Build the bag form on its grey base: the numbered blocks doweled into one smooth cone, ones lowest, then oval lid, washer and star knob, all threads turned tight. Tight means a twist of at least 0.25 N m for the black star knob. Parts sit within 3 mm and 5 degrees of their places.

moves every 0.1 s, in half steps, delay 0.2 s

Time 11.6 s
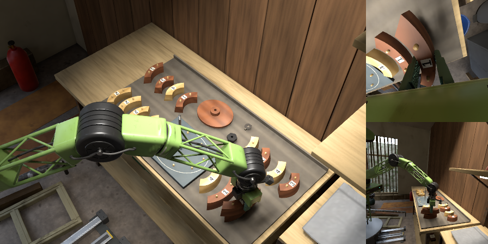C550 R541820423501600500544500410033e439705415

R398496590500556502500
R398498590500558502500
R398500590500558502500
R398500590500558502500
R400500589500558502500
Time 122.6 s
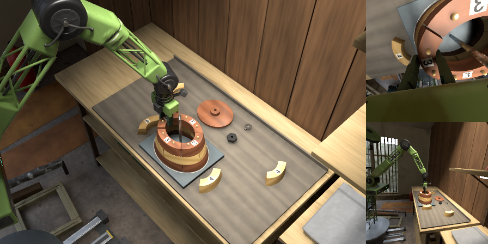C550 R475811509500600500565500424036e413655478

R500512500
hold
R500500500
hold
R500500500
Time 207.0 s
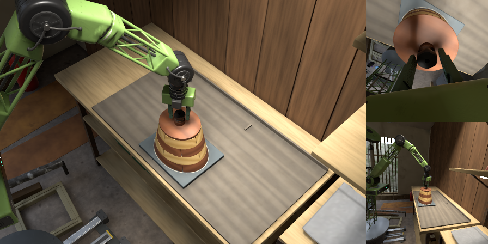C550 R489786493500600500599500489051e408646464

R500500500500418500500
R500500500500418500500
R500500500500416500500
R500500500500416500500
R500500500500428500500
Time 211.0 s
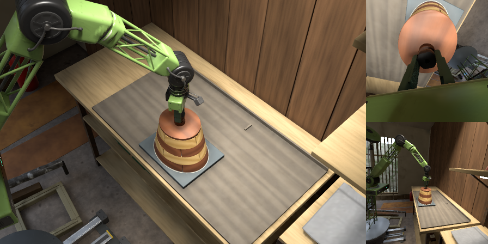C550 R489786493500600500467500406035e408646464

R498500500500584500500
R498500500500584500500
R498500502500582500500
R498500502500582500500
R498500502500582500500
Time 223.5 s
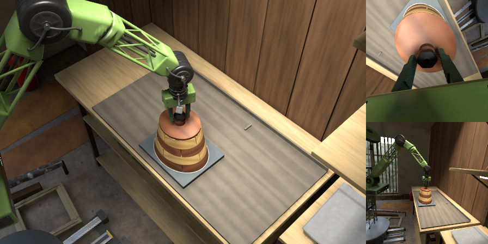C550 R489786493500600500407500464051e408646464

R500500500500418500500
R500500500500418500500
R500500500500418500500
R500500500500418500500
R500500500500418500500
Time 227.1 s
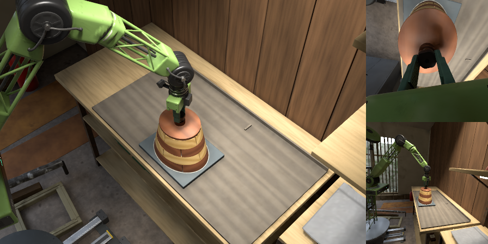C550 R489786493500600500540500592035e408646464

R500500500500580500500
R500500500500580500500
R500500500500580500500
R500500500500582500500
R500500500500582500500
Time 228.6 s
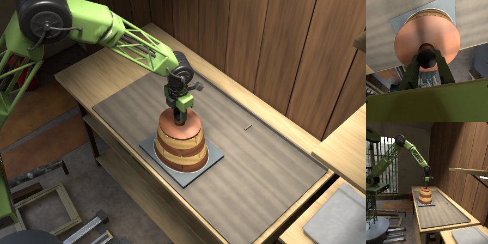C550 R489787493500600500556500417035e408646464

R498500500500580500500
R498500500500580500500
R498500500500582500500
R498500500500582500500
R498500500500580500500
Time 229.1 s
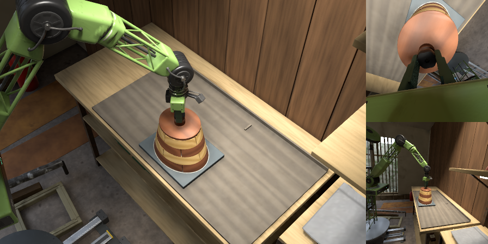C550 R489787493500600500484500401035e408646464

R498500500500580500500
R498500500500580500500
R498500500500582500500
R498500500500582500500
R498500500500578500500
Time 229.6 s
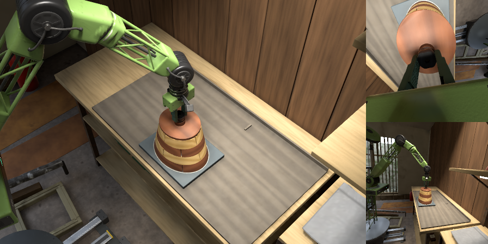C550 R489787493500600500421500439035e408646464

R498500500500564500500
R498500500500546500500
R500500500500530500500
R500500500500520500500
R500500500500516500500
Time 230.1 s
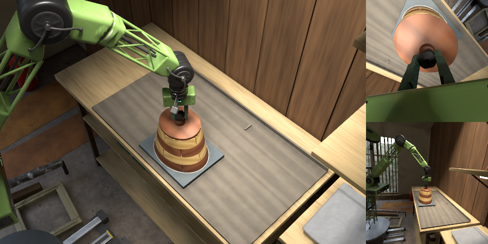C550 R489787493500600500400500496035e408646464

R498500500500516500500
R498500500500516500500
R500500500500516500500
R500500500500498500500
hold
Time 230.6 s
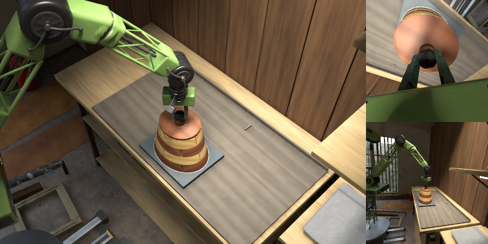C550 R489787493500600500400500508035e408646464

hold
hold
hold
R500500500500496500525
hold
R500498500
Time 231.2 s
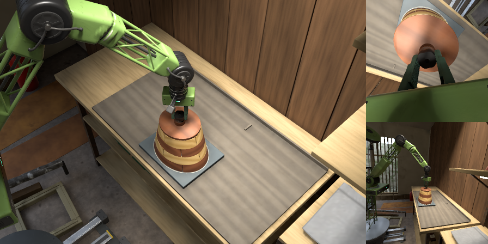C550 R489787493500600500400500509035e408646464

hold
hold
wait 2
R500498500
R500492500
R498480500500498500500
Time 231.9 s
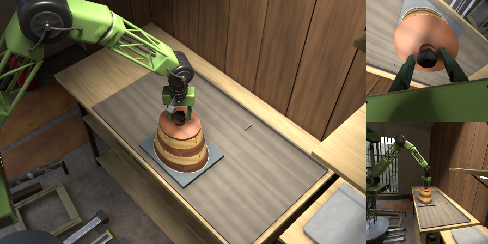C550 R489786493500600500400500507060e408646464

R494466499500490500500
R485450496500476500500
R477438490500460500500
R464430486500440500500
R458430484500428500500
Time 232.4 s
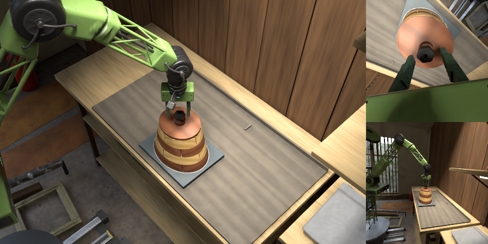C550 R487779493500600500400500498060e404642462

R454430485500422502500
R456434485500424502500
R464444486500436500500
R473458491500450500500
R483476496500470502500
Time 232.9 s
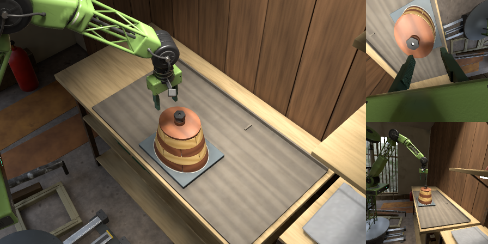C550 R477761489500600500421500439060e388631456

R492488497500486502500
R498496498500494500500
hold
hold
hold
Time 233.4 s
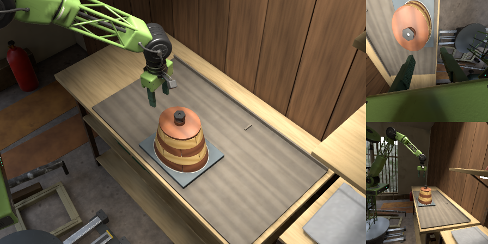C550 R472754487500600500440500420060e382627454

hold
hold
hold
R500502500
hold
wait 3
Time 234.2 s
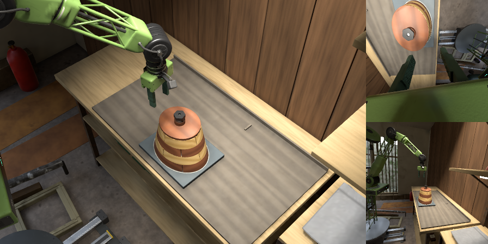C550 R472754487500600500440500420060e382627454

hold
hold
hold
hold
hold
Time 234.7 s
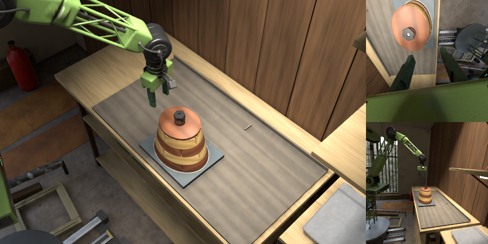C550 R472754487500600500440500420060e382627454

hold
hold
hold
hold
hold
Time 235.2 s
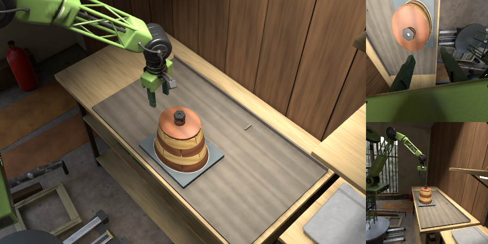C550 R472754487500600500440500420060e382627454

done
